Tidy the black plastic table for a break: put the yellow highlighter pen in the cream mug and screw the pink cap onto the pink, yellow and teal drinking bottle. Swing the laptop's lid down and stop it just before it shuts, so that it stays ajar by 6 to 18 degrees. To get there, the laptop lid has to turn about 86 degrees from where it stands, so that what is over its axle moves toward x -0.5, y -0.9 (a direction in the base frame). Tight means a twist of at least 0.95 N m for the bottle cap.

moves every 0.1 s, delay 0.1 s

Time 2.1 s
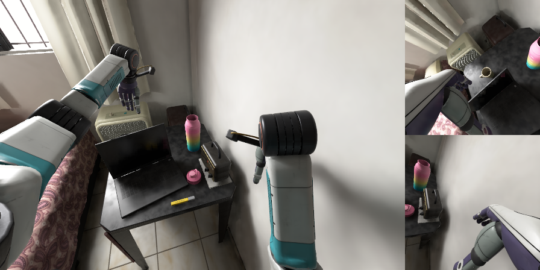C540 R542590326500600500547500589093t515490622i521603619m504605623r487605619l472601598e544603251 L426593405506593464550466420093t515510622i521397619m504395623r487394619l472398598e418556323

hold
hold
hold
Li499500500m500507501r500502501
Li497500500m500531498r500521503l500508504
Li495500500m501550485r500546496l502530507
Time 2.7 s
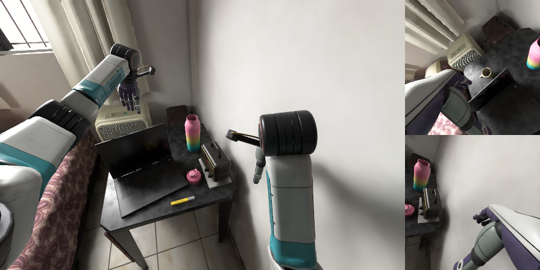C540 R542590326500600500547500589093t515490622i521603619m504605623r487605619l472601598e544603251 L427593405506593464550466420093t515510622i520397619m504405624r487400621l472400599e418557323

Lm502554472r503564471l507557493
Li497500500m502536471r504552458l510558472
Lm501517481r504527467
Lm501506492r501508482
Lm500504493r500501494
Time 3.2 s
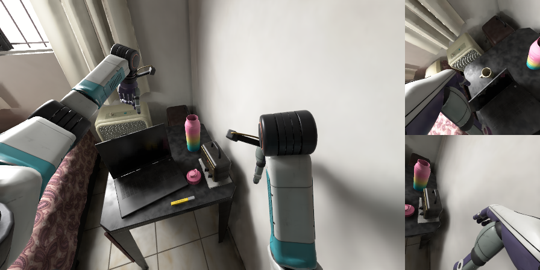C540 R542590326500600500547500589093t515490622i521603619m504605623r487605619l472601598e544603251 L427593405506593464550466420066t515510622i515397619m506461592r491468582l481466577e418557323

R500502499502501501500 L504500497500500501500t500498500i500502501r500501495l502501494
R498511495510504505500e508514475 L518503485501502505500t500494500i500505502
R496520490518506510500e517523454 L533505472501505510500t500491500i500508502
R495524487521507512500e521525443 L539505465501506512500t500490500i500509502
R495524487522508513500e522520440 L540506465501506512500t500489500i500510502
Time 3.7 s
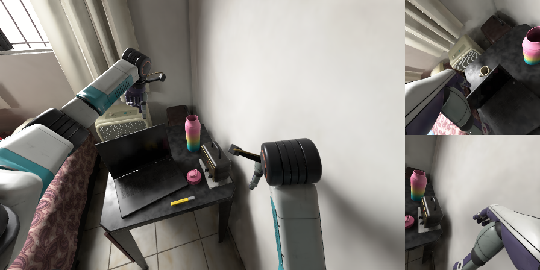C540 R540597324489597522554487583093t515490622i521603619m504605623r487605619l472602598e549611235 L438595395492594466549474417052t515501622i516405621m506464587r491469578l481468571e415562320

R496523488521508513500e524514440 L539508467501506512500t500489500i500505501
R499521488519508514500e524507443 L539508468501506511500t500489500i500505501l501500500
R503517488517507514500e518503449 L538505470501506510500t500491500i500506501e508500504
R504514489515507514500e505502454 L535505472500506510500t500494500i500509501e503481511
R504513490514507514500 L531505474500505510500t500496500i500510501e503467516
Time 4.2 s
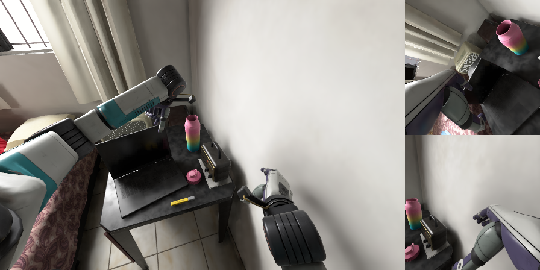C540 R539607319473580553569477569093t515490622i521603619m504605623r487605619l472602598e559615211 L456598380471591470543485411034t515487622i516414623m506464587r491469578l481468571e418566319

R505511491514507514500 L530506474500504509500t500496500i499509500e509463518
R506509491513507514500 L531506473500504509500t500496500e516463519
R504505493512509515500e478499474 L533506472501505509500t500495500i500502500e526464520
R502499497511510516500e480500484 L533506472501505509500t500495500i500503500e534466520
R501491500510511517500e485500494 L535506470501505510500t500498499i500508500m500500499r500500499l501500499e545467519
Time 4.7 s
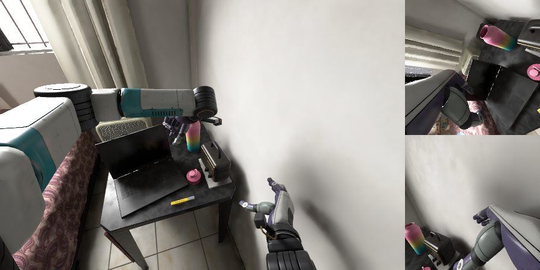C540 R541610316463555575584484553093t515490622i521603619m504605623r487605619l472602598e552615191 L474602365452584476537494407022t515481622i515424623m506464587r491469578l481468571e426547329

R500486503509512518500e487501502 L536507469501506511500t500504500i500501500m501500500r499500500l501500500e554471516
R500488503506510514500e491501505 L526505477500504509500t500502500i500501500m501500500r499500500e543480509
R499493502503505507500e498501504 L512502488500502505500t500499500i500499500m500500501r500500501e523491504
Re502501502 L503501496t500496500i499500500m499500500e508497501
R499499500500500501500
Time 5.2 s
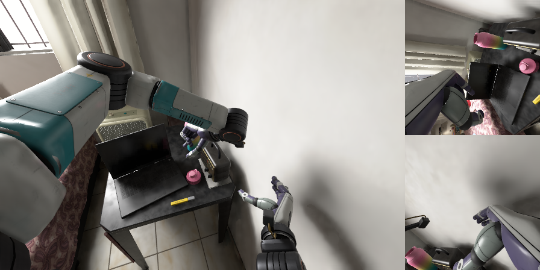C540 R541605317465538586592500538093t515490622i521603619m504605623r487605619l472602598e547615190 L486604354438577481530501405020t515480622i515428623m507464587r491469578l481468571e447534336

Li500499500r500500499
hold
hold
R500501500e504501500 L500501500
R500505500e511504501 L500505500e500506500
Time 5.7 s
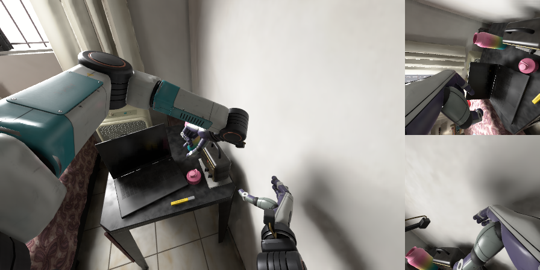C540 R541605317464538586592501538093t515490622i521603619m504605623r487605619l472602598e548616190 L487604354439577481530500405018t515478622i515427623m506464587r491469578l482468571e448534336

R500509499e514509502 L500509499e500510500
R500513500e509514502 L500513499e500514501
R500516500e503518501 L500516500e500517501
R500520500e500520499 L500520500e500520501
R500524499e499520498 L500524500e501522501
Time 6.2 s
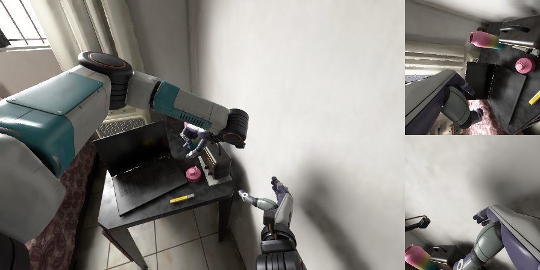C540 R541605316464538586592500538093t515490622i521603619m504605623r487605619l472602598e552615191 L486605354439577481530500405018t515478622i515427623m506464587r491469578l482468571e448534336

R499526499e498520497 L500526500e501523501
R499523500e499520499 L500523500e501521501
R500520500e500520501 L500520499e500519502
R500519500e500520501 L500519499e500519502
R500520500e500520500 L499520500e500520502
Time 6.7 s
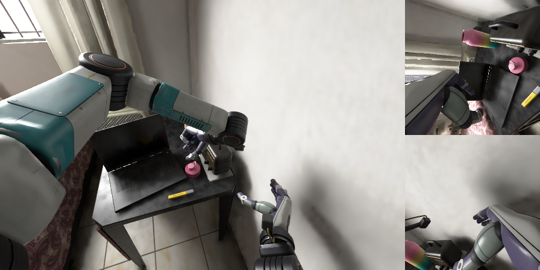C540 R541606315464538586592501538093t515490622i521603619m504605623r487605619l472602598e551614189 L486606353439577481530500405018t515478622i515427623m506464587r491469578l482468571e448534336

R500519500e500520500 L499519500e500519502
R500520500e500520500 L500519500499500500500e500519502
R500519499e500520500 L500519500e500519502
R500520499e499520500 L500520500e501520502
R500520500e499520500 L500520499e501520502
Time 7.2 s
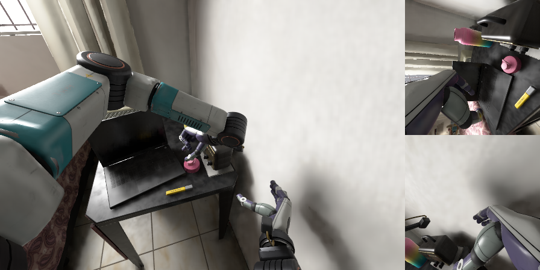C540 R540606314464538586592500538093t515490622i521603619m504605623r487605619l472602598e550614188 L485606351439577480530499405018t515478622i515427623m506464587r491469578l482468571e447533336

R500519500e500520501 L500519499e501519502
R500520500e500520500 L500520500e501519503
R500520500e500520500 L500520500e501519503
R500520500e499520500 L500520500e501520503
R500519499e499520500 L500520500e500520503
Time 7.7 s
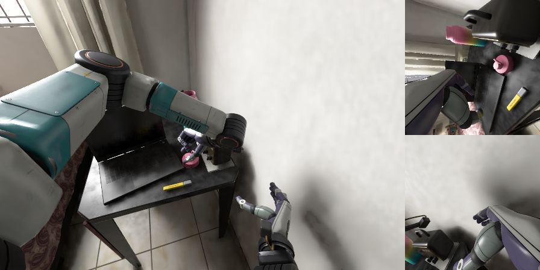C540 R539606312464538586592501538093t515490622i521603619m504605623r487605619l472602598e549615186 L484606349439577480530499405018t515478622i515427623m506464587r491469578l482468571e446534335

R500520499e500520500 L499520500e501520503
R500521500e500520500 L499520499e501519503
R500521500e499520500 L500520499e501519503
R500520500e499520500 L500520500e502519504
R500520500e499520500 L500521500e502520504
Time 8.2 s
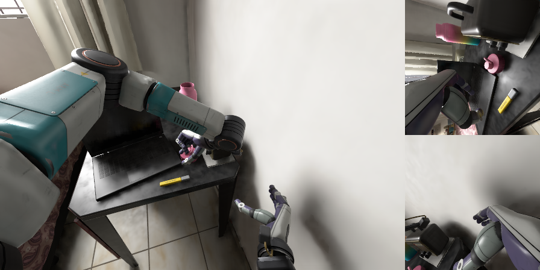C540 R538606310465538586592500538093t515490622i521603619m504605623r487605619l472602598e547614183 L483606347439576480530499405018t515478622i515427623m506464587r491469578l482468571e445533335

R499520500e500520500 L500520500e502520504
R499519499e500520500 L500519500e501519504
R500519499e500520500 L500519500e501519504
R500520500e499520500 L500520499e502519504
R500519500e499520500 L500519499e502518504
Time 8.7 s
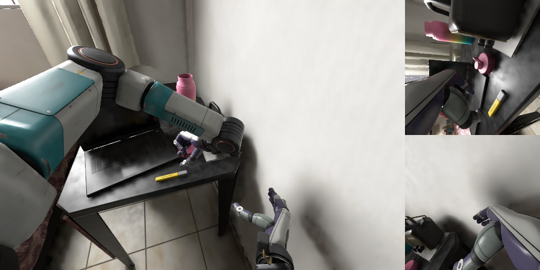C540 R536606307464538586592500538093t515490622i521603619m504605623r487605619l472602598e545613180 L481605344439577480530500405018t515478622i515427623m506464587r491469578l482468571e444532334

R500516500e500520501 L500516500e501517504
R500512500e501519502 L500512500e500515504
R500508500e500512501 L500508500e500510503
Re500505500 L500503500501500500500
hold
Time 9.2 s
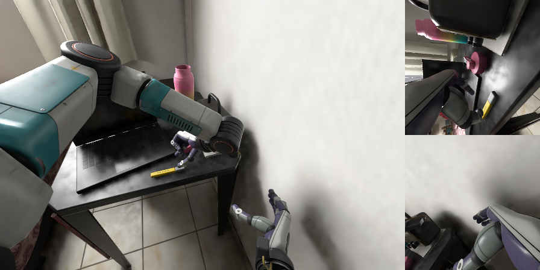C540 R535603305464538586592500538093t515490622i521603619m504605623r487605619l472602598e544613178 L480603342439577481530500405018t515478622i515427623m506464587r491469578l482468571e443530334

hold
L500502500i500501500
L499510499t500498500i500503500e504498501
L499519499t500493498i500508499m500501498r500500498l501500499e509500501
L499522499499500500500t500499500i500502500m501500500r500500499l500499500e509504501
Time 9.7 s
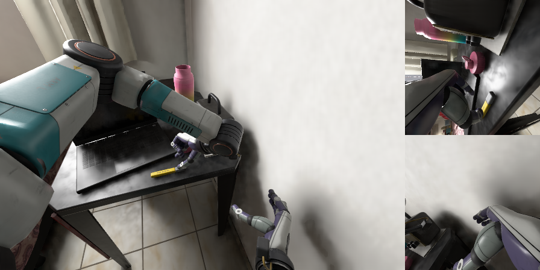C540 R535603305464538586592500538093t515490622i521603619m504605623r487605619l472602598e544613179 L480606342439577481530500405016t515477622i515429623m506464587r491469578l482468571e444529334

L499520499i500499500
L500516499t500502501m500500501
L501511500
L500507500
hold
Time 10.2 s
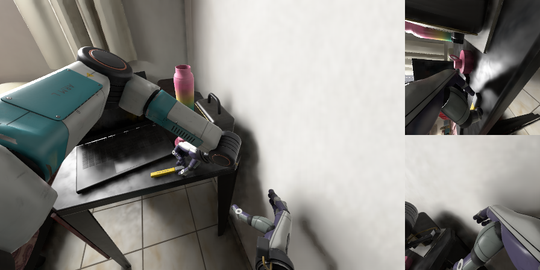C540 R535603305464538586592500538093t515490622i521603619m504605623r487605619l472602598e544613179 L480615342439576480530499405014t515476622i515430623m506464587r491469578l481467570e447533334

hold
L499501499t501498500i500501500
Lt501494500i500504500
L499501500
Li500505500
Lt502495500i501506499
Lt502495500i501506499
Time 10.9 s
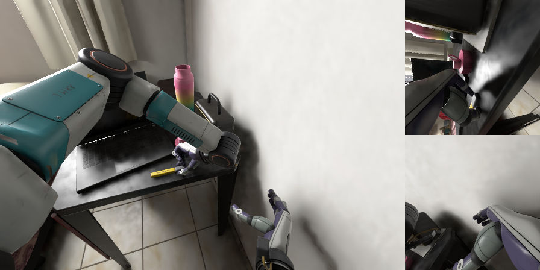C540 R535603305464538586592500538093t515490622i521603619m504605623r487605619l472602598e544613179 L480615342439577480530499405009t513472622i515433623m506464587r491469578l481467570e448533334

Lt502495500i500504500
Lt502494500i500499500
Lt502494500i500499500
Li500502500
Lt502499500
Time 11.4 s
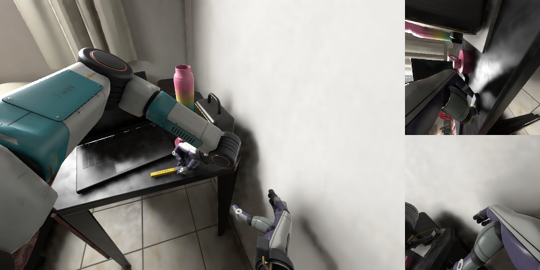C540 R535603305464538586592500538093t515490622i521603619m504605623r487605619l472602598e544613179 L480615342439577480530499405002t513467623i516436622m506464587r491469578l481467570e448533334

Lt504486494i502511497m500500498r500501499l501501499
Lt506472486i505526491m500502496r500501496l502501497
Lt508462477i507536483m500502496l502501496
L500499499t507465479i507537483m500502496r500501496l502500496
L500490499t506466480m501502496r500501496l502500496
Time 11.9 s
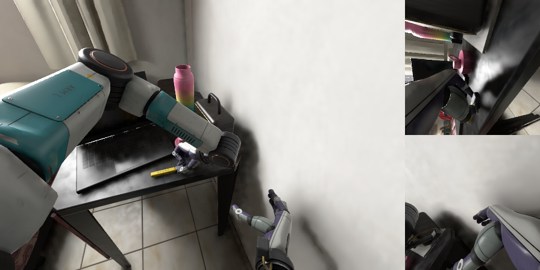C540 R535603305464538586592500538093t515490622i521603619m504605623r487605619l472602598e544613179 L480615342439577480530500405000t513463621i516437622m506466583r492469575l482469567e448533334

L499479500t506470483i506534485m501502496r500501496l501500496
L498465502t505477489i504526491m500501496r500501496l501501496e494472499
L496455505t505485494i502517495m500501496r500501496l501501496e494461497
L490454514501499500500t504484493i502518494m500501496r500501496l501500496e482467495
Re500500499 L483459523502498500500t504485494i503517495m500501496r500501496l501500497e475475493
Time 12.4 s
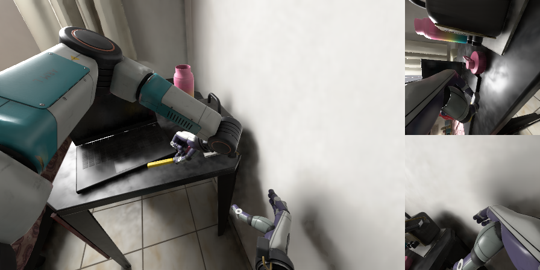C540 R535603305464537586592500538093t515490622i521603619m504605623r487605619l472602598e544613179 L479598344439577481530500405000t513463621i516437622m507467578r492471569l483470560e442519333

L479462529502498501500t504483493i503518495m500501496r500500496l500500498e474480492
L478461531503498500500t504479491i504522493m500501496r500500496l500500498e473481490
L478464531503498500500t503482493i502518495m500501496e475485490
L478463531503498500500t503484494i501516495m500500497r500500497e479485490
L478463530503498501500t504481492i502520494m500500497e481487490
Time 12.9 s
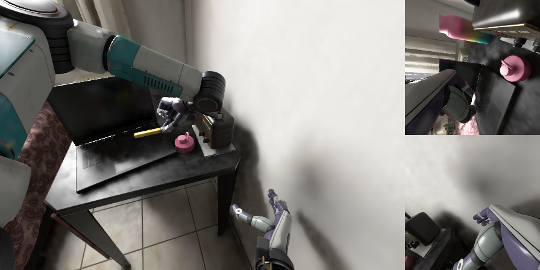C540 R535603305464538586592500538093t515490622i521603619m504605623r487605619l472602598e544613178 L467578360440578482534504406000t513464621i516438622m507468572r492472565l483469556e428510328

L478463530503498501500t505477489i504524492m500499498e483487490
L478463531503498500500t506473487i505527490
L478462531503498500500t506469484i505531487
L478463531503498501500t506473487i505527490
L477465531503498500500t507469484i506530487
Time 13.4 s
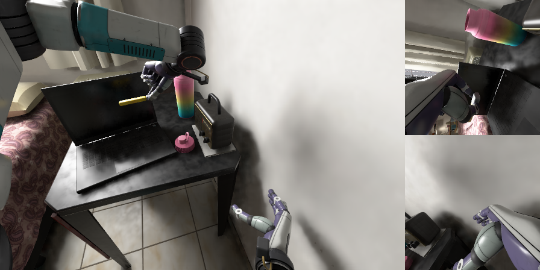C540 R535603305464538586592500538093t515490622i521603619m504605623r487605619l472602598e544613179 L455557377441579483538509408000t513464622i516439622m507468570r492472564l483469556e421504323

L476468532503498500500t507466481i506534485
L476471534503498499500t507464479i507535483
L476475535506498495500
L474479536509497490500t508465480
L471484538510497485500
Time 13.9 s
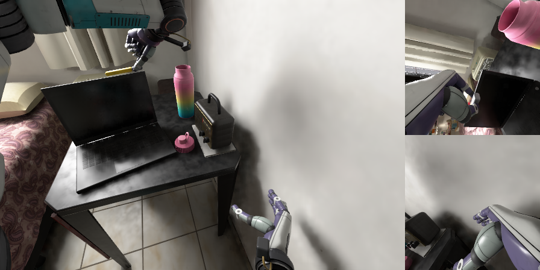C540 R535603305464538586592501538093t515490622i521603619m504605623r487605619l472602598e544613178 L441541396446583486543513411000t510464621i517439622m507467570r492472564l483469556e418503321

L470488540511496482500e491504496
L469492540512496481500t512464479i506534484e494504499
L470494541513496481500e497507501
L470497541513496481500e500510503
L470500539513495481500e504510506
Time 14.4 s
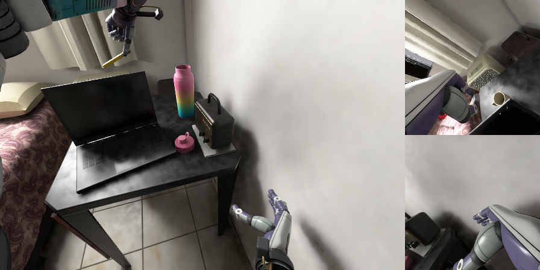C540 R535603305464538586592500538093t515490622i521603619m504605623r487605619l472602598e544613179 L425536418477597501555514417000t511464621i517439622m507467570r492472564l483469556e417506322

L473508533511495481500e504512504
L477516526510495481500e502514506
L481524519508495482500e498516504
L484530513505495482500e498518503
L486537508504494482500t512465479e493520501
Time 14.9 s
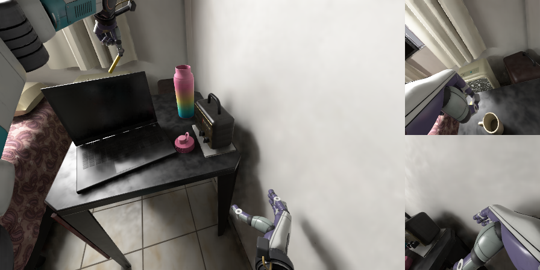C540 R535603305464538586592500538093t515490622i521603619m504605623r487605619l472602598e544613178 L414543432508598516565508424000t511463621i517439622m507467570r492472564l483469556e419512324

L487541504504494482500
L488542502503494482500t512468482i506531486
L489539502503495483500t511465479i506535483
L493526502502497489500t509468482i506532486
L496512500501498495500t507467481i507533485
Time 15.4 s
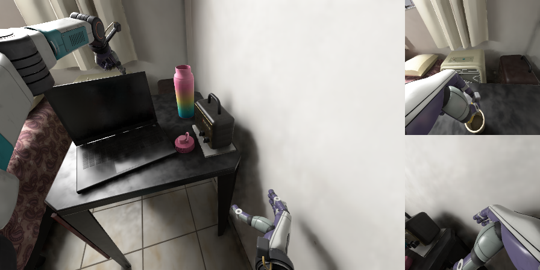C540 R535603305464538585592501538093t515490622i521603619m504605623r487605619l472602598e544613178 L407566435539589525572488432000t516464622i516439622m507467570r492472564l483469556e414525324

Lt505468482i506532486
Lt503475488i504524491m500500499r500500498
Lt501484494i502515496l500500499
Ll501500500
Lt502485494
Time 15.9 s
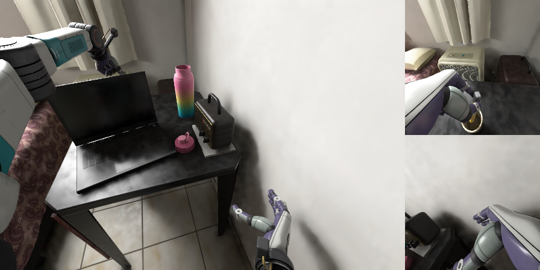C540 R535603305464538586592500538093t515490622i521603619m504605623r487605619l472602598e544613178 L407567436541587526573486433000t516464622i517438622m507468570r492472563l483469555e414525324

Li502515496l501500501
L500507500
L500519500
L500526501
L499526501
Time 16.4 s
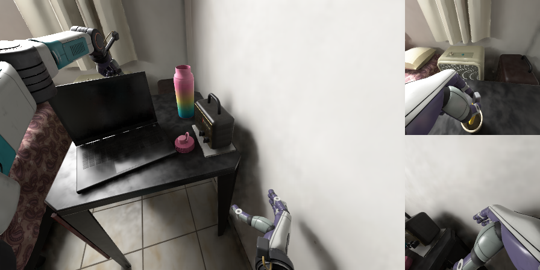C540 R535603305464538586592500538093t515490622i521603619m504605623r487605619l472602598e544613179 L407571436541588526573486433000t516465622i516439622m507468570r492472563l483469555e414527324

L500524501t501483493
L500523501
L500518500
L499510500
hold
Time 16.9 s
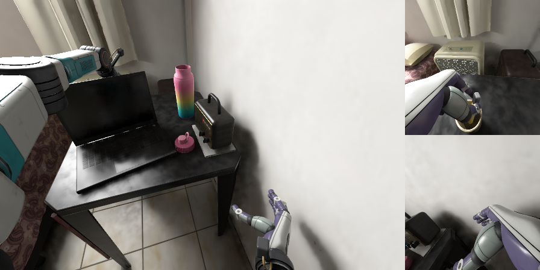C540 R535603305464538586592501538093t515490622i521603619m504605623r487605619l472602598e544613178 L407584436541587526572486433000t515465622i516439622m507468570r492472563l483469555e416533325

hold
hold
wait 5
Lt500491497i501508498r500499500l500500501
Lt500501500i500501500r500501500l500500499
Li500499500r500500499l501500500
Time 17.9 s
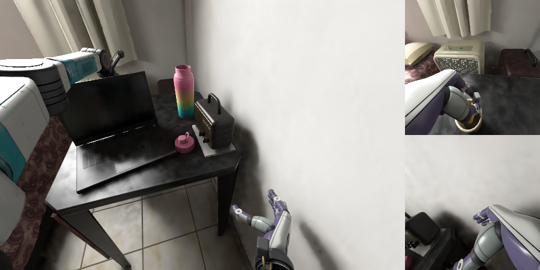C540 R535603305464538586592500538093t515490622i521603619m504605623r487605619l472602598e544613178 L407585436541587526573486433000t514466622i516438622m507468570r493472564l483469556e417534325

Lr500500499l501500500
Lt501500500
Lt501501500i500499500
Lt500505500i499495501m500500501r500500501l500500501
Lt500510499i499491500m500500503r499501505l499500508
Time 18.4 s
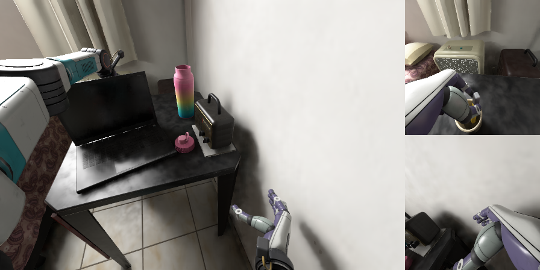C540 R535603305464538586592500538093t515490622i521603619m504605623r487605619l472602598e544613178 L407585436541587526573486433002t515469622i516435623m507467570r493472563l483469555e417534325

Lt500510500i499491501m500498511r499499509l499500507
Lm500499507r499499507l499499510
Li500498500m499497511r500499505l500499504
Lt500501500r499498505l501500505
Lm500498507r499498505l500500505
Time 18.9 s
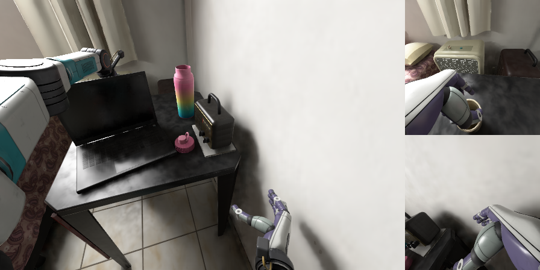C540 R535603305464538586592500538093t515490622i521603619m504605623r487605619l472602598e544613178 L407585436541587526573486433017t515478622i515427623m506465583r492471574l482469565e417534325

hold
Lm500499502r500499502
Ll500499502
R497496504499500501500e505502508 L501487499
R492491512497498503500e514506524 L503466498
R488488517495496504500e519507537 L510454498500504502500
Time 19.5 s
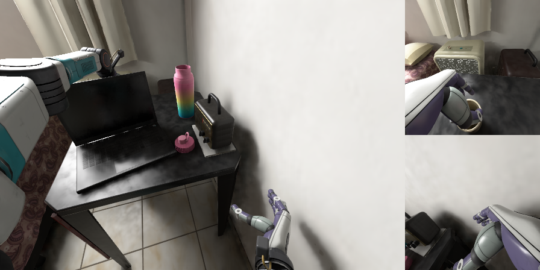C540 R534602306464538585592502538093t515490622i521603619m504605623r487605619l472602598e547614183 L408581436541587526572486433018t515478622i515427623m506464586r491469578l482468570e415531324

R487487518494495504500e519506541 L523456499498511506500
R488485517495497503500e514504541 L534461500497516510500e511478504
R490482515497500502500e507502540 L540464499498519511500e514479505
R491479513498503501500e502500539 L542466497498521511500
R491478513498504500500e500498539 L544470496498522511500
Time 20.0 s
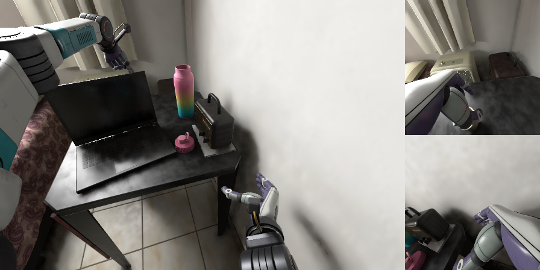C540 R528595315458542580590510542093t515490622i521603619m504605623r487605619l472602598e552616201 L420561436534593515558492419018t515478622i515427623m506464586r491469578l482468570e417521325

R491479512499505500500e494497536 L546472495499523511500
R490480510500507499500e482498530 L546472493499524511500
R488480509501509498500e474498526 L546475492499524510500
R488479509502509498500e477496527 L548479493499524510500
R486481509502510497500e484493530 L549487494499525509500
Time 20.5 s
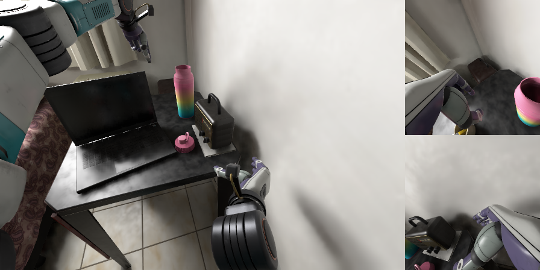C540 R522583322470544585595509529093t515490622i521603619m504605623r487605619l472602598e543614222 L447545432515599501514499401018t515478622i515427623m506464586r491469578l482468570e429512328

R484483508503511496500e489491532 L551496495501525507500
R481484507504512496500e490489533 L550505496502525506500
R480484507504512496500e489487534 L550510496502526505500
R484486507504510497500e491487529 L542509497502521503500
R490491504503506498500e496491520 L524505498501512502500
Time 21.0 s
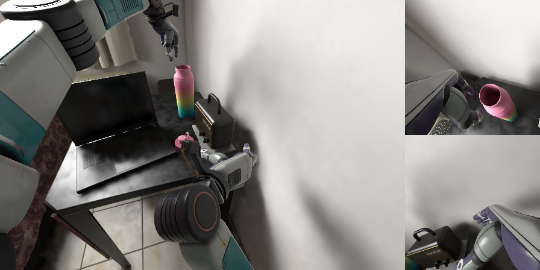C540 R513574326492539592600501508093t515490622i521603619m504605623r487605619l472602598e537608239 L475546430501600499466499406018t515478622i515427623m506464586r491469578l482468570e441513332

R495496501501503499500e500495511 L508501498
L502500499500501500500
R499499500
hold
hold
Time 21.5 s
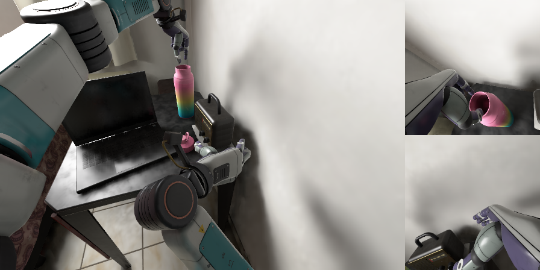C540 R512572327497538593600500503093t515490622i521603619m504605623r487605619l472602598e537607242 L478547430500600499460499408018t515478622i515427623m506464586r491469578l482468570e443513332

Lt500501500i500498500m500500501
Lt500507501i501490500m499495507r500499505l500499502
Lt500518502i502480499m498476529r498491524l499497512
Lt501523501i505477497m498456534r496461542l494476531
Lt501522499i504479496m499445526r497437536l491451532
Lt500516498i504487497m500459510r498437516l490439516
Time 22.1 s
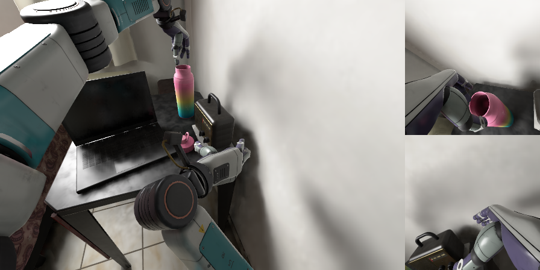C540 R512572327497538593600500504093t515490622i521603619m504605623r487605619l472602598e537607242 L478547430500600499460499408073t515501624i519403621m504423622r488435620l476447601e443513332

Lm500476501l495457500
Lm500487499r500483496l500479495
Ll501491496
Rt500499500i500502499 Ll500494497
Rt500492499i500509496m500505498r500502499
